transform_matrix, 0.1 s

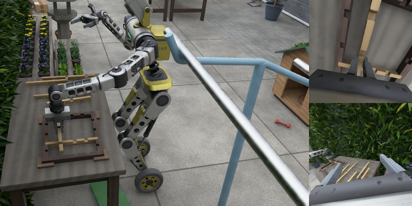R 380 -297 301, 79 61 -7, 60 -80 -6, 110. L 544 470 54, 0 0 -100, -100 -2 0, 15. Base. Camera 512 1780 1047, -26 -80 -54, -96 27 8
right matrix: 0.090 0.604 0.792 0.380 -0.003 -0.795 0.607 -0.297 0.996 -0.056 -0.070 0.301; gripper: 0.110
left matrix: 0.025 -1.000 0.003 0.544 -1.000 -0.025 0.003 0.470 -0.003 -0.003 -1.000 0.054; gripper: 0.015
base: 0.000 0.000 0.000

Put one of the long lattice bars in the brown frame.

left matrix: -0.002 -1.000 0.003 0.545 -1.000 0.002 0.003 0.473 -0.003 -0.003 -1.000 0.051; gripper: 0.000
